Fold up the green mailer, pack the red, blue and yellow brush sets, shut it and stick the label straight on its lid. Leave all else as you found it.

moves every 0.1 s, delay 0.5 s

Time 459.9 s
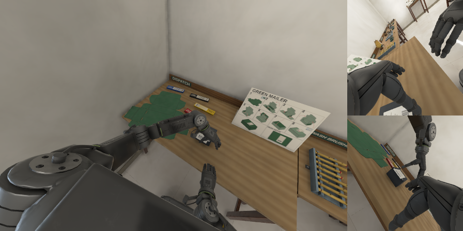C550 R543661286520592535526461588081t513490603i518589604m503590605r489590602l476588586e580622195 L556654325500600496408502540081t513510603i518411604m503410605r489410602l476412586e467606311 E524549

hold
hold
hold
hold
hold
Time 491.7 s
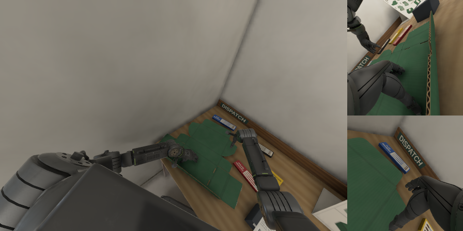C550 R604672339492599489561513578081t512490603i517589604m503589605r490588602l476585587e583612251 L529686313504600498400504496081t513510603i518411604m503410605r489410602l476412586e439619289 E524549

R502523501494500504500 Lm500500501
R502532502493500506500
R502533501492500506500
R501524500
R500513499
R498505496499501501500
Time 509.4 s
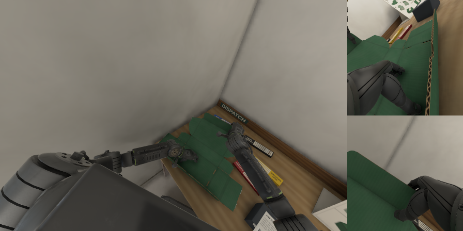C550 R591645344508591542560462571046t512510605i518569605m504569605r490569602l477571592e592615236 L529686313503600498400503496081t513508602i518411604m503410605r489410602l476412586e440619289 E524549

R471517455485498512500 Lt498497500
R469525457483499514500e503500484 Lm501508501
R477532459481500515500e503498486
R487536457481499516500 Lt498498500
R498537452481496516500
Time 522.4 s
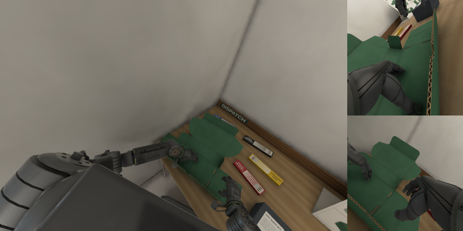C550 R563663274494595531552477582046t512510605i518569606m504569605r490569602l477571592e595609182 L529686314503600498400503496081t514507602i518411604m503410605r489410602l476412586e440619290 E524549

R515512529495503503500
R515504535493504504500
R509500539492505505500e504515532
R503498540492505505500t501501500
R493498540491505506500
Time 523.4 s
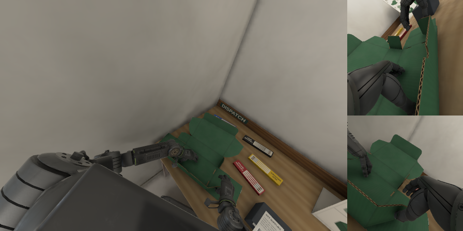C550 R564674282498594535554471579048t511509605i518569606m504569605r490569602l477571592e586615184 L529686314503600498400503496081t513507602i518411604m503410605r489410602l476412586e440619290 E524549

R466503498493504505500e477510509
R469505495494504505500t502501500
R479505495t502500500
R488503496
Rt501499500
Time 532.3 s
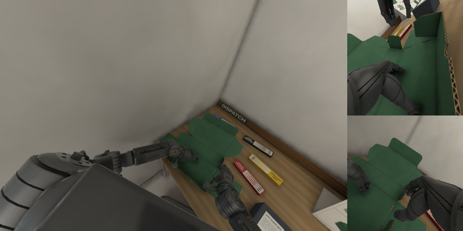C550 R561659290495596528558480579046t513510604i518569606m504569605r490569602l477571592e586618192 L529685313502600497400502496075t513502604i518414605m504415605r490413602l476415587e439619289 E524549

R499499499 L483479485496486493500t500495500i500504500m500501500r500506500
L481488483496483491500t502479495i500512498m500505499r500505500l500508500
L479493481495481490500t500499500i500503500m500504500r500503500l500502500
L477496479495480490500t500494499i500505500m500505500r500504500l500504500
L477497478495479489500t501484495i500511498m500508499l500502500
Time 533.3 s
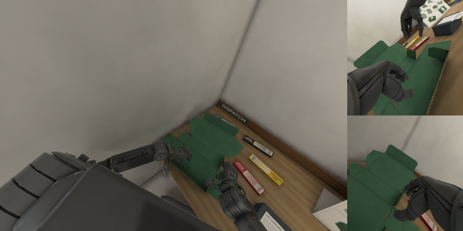C550 R561650289495596528559480579046t513510604i518569606m504569605r490569602l477571592e588618193 L520662305519598492407515466024t513476603i518441605m504439605r490438602l477436592e421616278 E524549

L495520491498488494500
L505531497499492497500
L512536502
L514534504
L511523503
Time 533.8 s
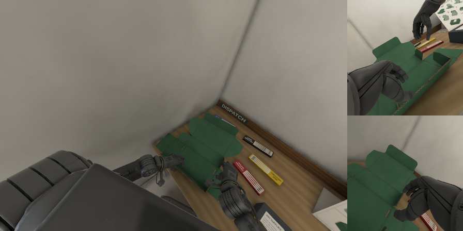C550 R561650290495596528559480579046t513510604i518569606m504569605r490569602l477571592e588618193 L512662297535594493423524441029t512481604i518439605m504440605r490439602l477437592e413614257 E524549

L506512502500500500500
hold
hold
hold
hold
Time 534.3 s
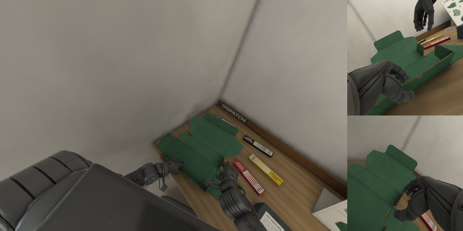C550 R561650290495596528559480578046t513510604i518569606m504569605r490569602l477571592e587618193 L514674297539592495430526433030t513482605i518439606m504440605r490439602l477437592e418617249 E524549

hold
hold
L500500500
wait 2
L499500500t500494500i500506500m500504500r500505500l500505500
hold
Li500506500m500505500r500505500
Lt500495500i500506500m500505500r500505500l500505500
Lt500496500i500506500m500504500r500505500l500505500
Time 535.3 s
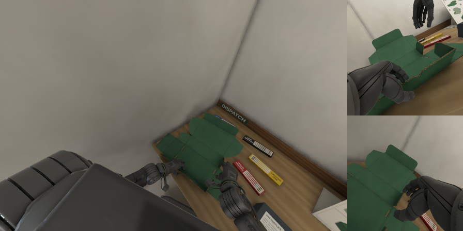C550 R561650290495596528559480579046t513510604i518569606m504569605r490569602l477571592e588618193 L515676297539592495430526434030t513482605i518439606m504440605r490439602l477437592e420618250 E524549

Lt500496500i500506500m500505500r500505500l500506500
Lt500495500i500506500m500505500r500505500l500506500
Lt500495500i500506500m500505500r500505500l500506500
Lt500495500i500507500m500505500r500505500l500506500
Lt500495500i500503499m500505500r500506500l501506500
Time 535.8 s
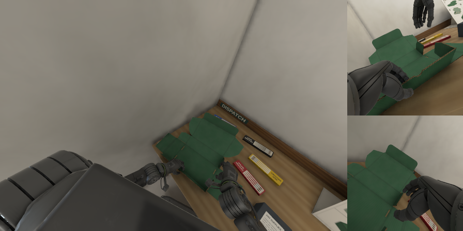C550 R561650290495596528559480579046t513510604i518569606m504569605r490569602l477571592e588618193 L515676297539592495430526434016t513475605i518447606m504446605r490446602l477443592e420618250 E524549

Lt500495500i500501499m500505500r500505500
Lt500500499m500505500
Lt501489496i499509498m500502499r500505500l500504500
Lt502478490i499515495m500504497r501504498
Lt504470484i498518492m500506495r501505498
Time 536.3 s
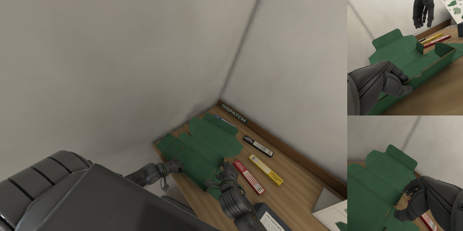C550 R561650290495596528559480579046t513510604i518569606m504569605r490569602l477571592e587618193 L515676297539592495430526434002t513469605i518455606m504453605r490453602l476452592e420618250 E524549

Lr501505497
Lt503469484i495518491m501506497r500504498l500502500
hold
hold
L497500499500506500500r501505498l501502499
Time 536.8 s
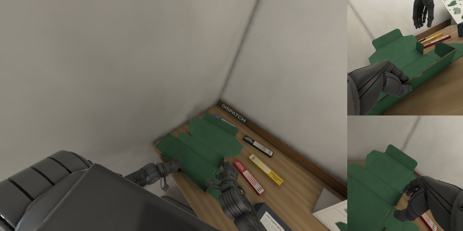C550 R561650290495596528559480579046t513510604i518569606m504569605r490569602l477571592e587618193 L515676297539592495430526434000t513468605i520457606m503456605r490458603l477458592e420618250 E524549

L494500499500511500500
L491500499500515500500
L489500500499517500500
L489500499499518500500
L490501498499518500500t502471485i498521490
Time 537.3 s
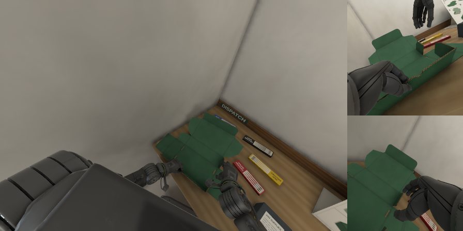C550 R561650290495596528559480578046t513510604i518569606m504569605r490569602l477571592e587618193 L515676297539592495430526434000t513466604i518456606m504457604r489458602l476460592e420618250 E524549

L492501495500518501500
L495501492500517501500
L502501487500515501500t501471485i498523489m499505498r500501500
L508501483499512501500t500472485r501501500
L509500484
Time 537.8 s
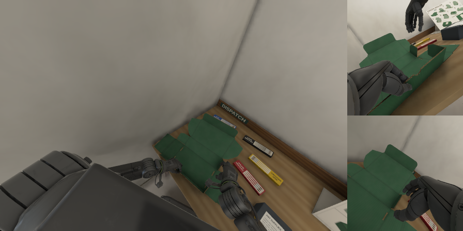C550 R561650290495596528559480579046t513510604i518569606m504569605r490569602l477571592e588618193 L512676296537592487417526450000t514466604i518455606m504457604r489461601l477461591e413613267 E524549

Li498522490m500503499r500501499
L504501493500503500500
L503501496500502500500
hold
hold
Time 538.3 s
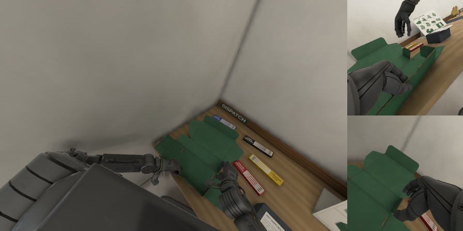C550 R561650289495596528559480579046t513510604i518569606m504569605r490569602l477571592e588618192 L512676293534592480409526467000t515466604i517453607m503458604r490463601l477461591e412606285 E524549

L501501498t498472485m501502499
hold
hold
Le501504493
Lt497472485e500508484
Le501512475
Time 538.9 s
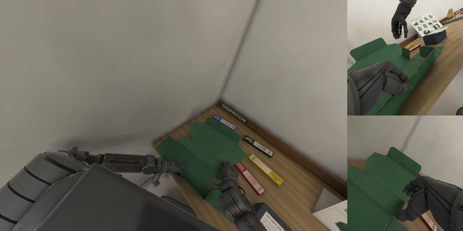C550 R561650290495596528559480579046t513510604i518569606m504569605r490569602l477571592e588618193 L513676291533592479408526470000t516466604i518453607m503458604r490464600l477461591e413606286 E524549

Le502514469
Le504515465
hold
Lt496472485m500502499e503508481
hold
hold
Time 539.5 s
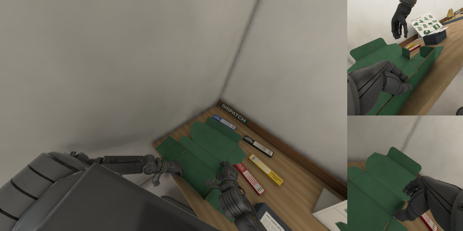C550 R561650290495596528559480579046t513510604i518569606m504569605r490569602l477571592e588618193 L514676291533592479408526470000t515466604i518453607m504458604r490464600l477461591e413608283 E524549

hold
hold
L500501499500506500500t495472485i497523489
L500501499500511500500
L501501500500516501500
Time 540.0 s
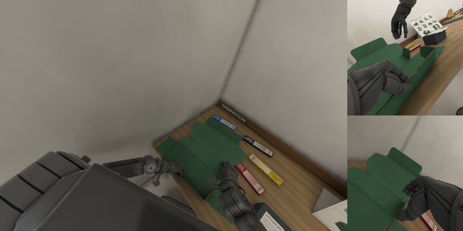C550 R561650290495596528559480579046t513510604i518569606m504569605r490569602l477571592e588618193 L514676291533592479408526470000t515465604i518453607m504458604r490464600l477461591e413612274 E524549

L501501500500517501500
L502501500500518501500t494472485m500501500
L502501500500519500500
L503501500500519500500
L504501500499519500500
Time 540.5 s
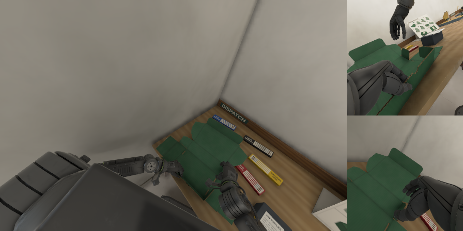C550 R561650290495596528559480578046t513510604i518569606m504569605r490569602l477571592e588618193 L514676291532592477407526476000t515466604i518453607m504458604r490464600l477461591e414612276 E524549

Lt493474486m500504497
L502501499499509501500
hold
Lt491473485
hold
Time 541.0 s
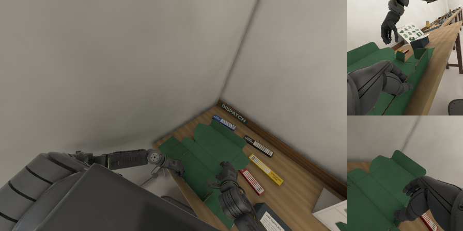C550 R561650290495596528559480578046t513510604i518569606m504569605r490569602l477571592e588618193 L514675291526592471404526498000t517465604i518452607m504459604r490464600l477461591e417610285 E524549

Lt490473485m500501500
Lt495480491i498519493
Lt496493497i500507498m500501500
Lt500501500i500499500m500499500l500499500
Lt499501500m500498500r500498500l500498500
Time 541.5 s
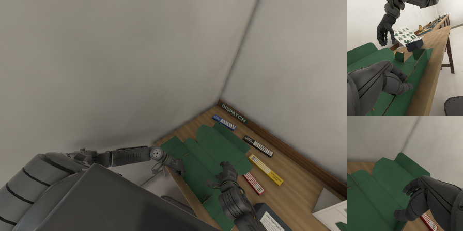C550 R561650290495596528559480579046t513510604i518569606m504569605r490569602l477571592e588618193 L514675291523592468404526506000t517465604i518452607m504461602r490464600l477461591e419611287 E524549

Lt499501500i499497500m500497500r500497500l500497500
Lt498501500i500494501m500497500r500496500l500497500
Lt497505500i500491499m500493501r499493501l499494500
Lt495511499i500486498m500487502r499484502l499483501
Lt495516499i500488497m500484502r499481502l499484501
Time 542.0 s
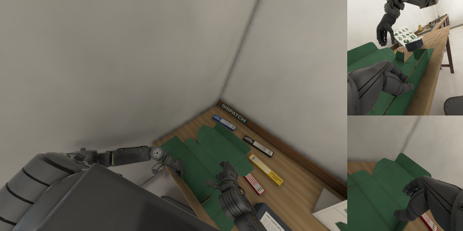C550 R561650290495596528559480579046t513510604i518569606m504569605r490569602l477571592e588618193 L514675291522592467404526507000t519467605i518452607m503461602r490464600l477461591e419611287 E524549

Lt496510500i500492499m500486502r500485501
Lt498505500i500498500r501491500l501493500
Li500501500l500495499
hold
hold
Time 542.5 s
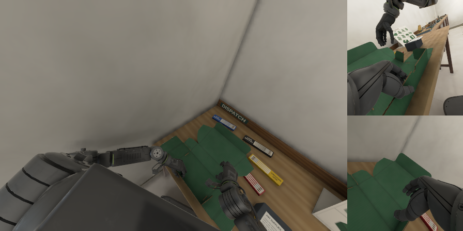C550 R561650289495596528559480579046t513510604i518569606m504569605r490569602l477571592e587618193 L514676291522592467404525507020t515477604i518441605m503448604r489448602l476446592e420611287 E524549

L500500499l500499500
hold
hold
hold
L499498499501499500500
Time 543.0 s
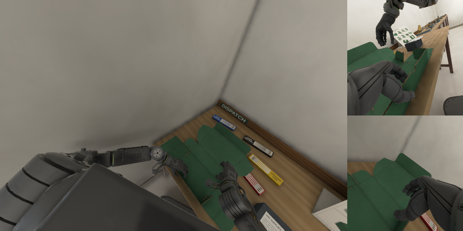C550 R561650290495596528559480579046t513510604i518569606m504569605r490569602l477571592e588618193 L514676291522592467404525507030t513482604i518439605m503440605r490439602l476438591e420611287 E524549

L496491499501494500500
L492483500500487500500
L488475500500481500500
L486470499500478500500
L486467499500476499500
L487467499500477499500
L491475499500483499500
L495485499500490499500
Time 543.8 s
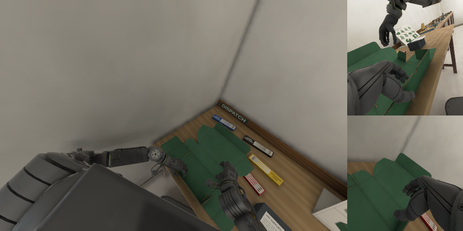C550 R561650289495596528559480579046t513510604i518569606m504569605r490569602l477571592e587618192 L513673291524592470403525500030t513482604i518439605m503440605r490439602l477438592e417610287 E524549

hold
hold
hold
hold
B500500499
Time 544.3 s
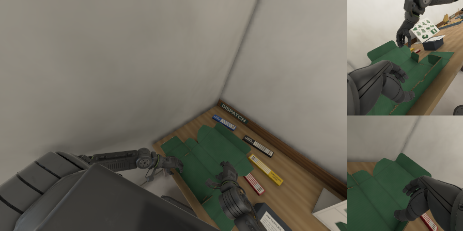C550 R561650290495596528559480579046t513510604i518569606m504569605r490569602l477571592e588618193 L509661292532592478407525472030t513482604i518439605m503440605r490439602l477438592e406604279 E524549

B498500493
B495499481
B492498466
B488497454
B485497443
B484496435
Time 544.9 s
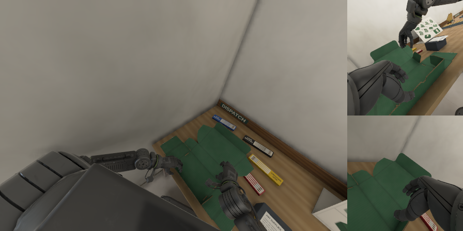C550 R561650290495596528559480579046t513510604i518569606m504569605r490569602l477571592e588618193 L508661292533592478408526470030t513482604i518439605m503440605r490439602l477438592e405603277 E524549

B483496429
L500500500 B481497427
B481497427
B482497430
B484497435
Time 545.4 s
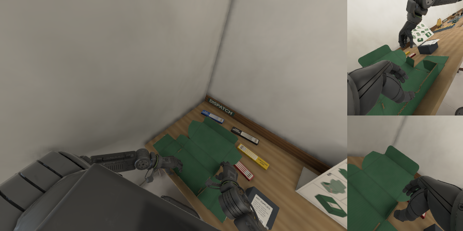C550 R561650289495596528559480579046t513510604i518569606m504569605r490569602l477571592e587618192 L508661292533592478408526470030t513482604i518439605m503440605r490439602l477438592e404603277 E524549

B486497443
B489497454
B491498466
B495499480
hold
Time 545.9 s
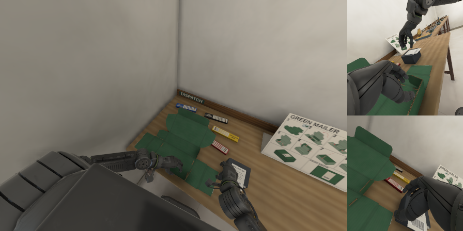C550 R561650290495596528559480579046t513510604i518569606m504569605r490569602l477571592e588618193 L508661292533592478408526470030t513482604i518439605m503440605r490439602l477438592e405603277 E524549

hold
hold
hold
hold
hold
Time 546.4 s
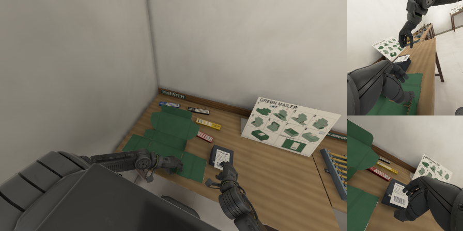C550 R561650290495596528559480578046t513510604i518569606m504569605r490569602l477571592e587618193 L508661292533592478408526470030t513482604i518439605m503440605r490439602l477438592e404603278 E524549

Le502505490
Le505513475
Le510520460
Le516524450
Le522526444
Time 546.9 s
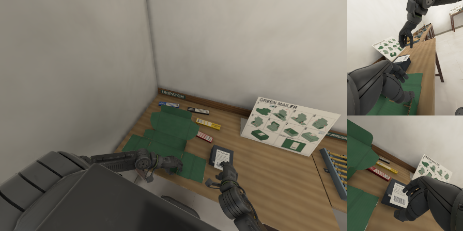C550 R561650289495596528559480579046t513510604i518569606m504569605r490569602l477571592e588618192 L508661292533592478408526470030t513482604i518439605m503440605r490439602l477438592e405603277 E524549

Le530526441
Le537525440
Le537520449
hold
hold
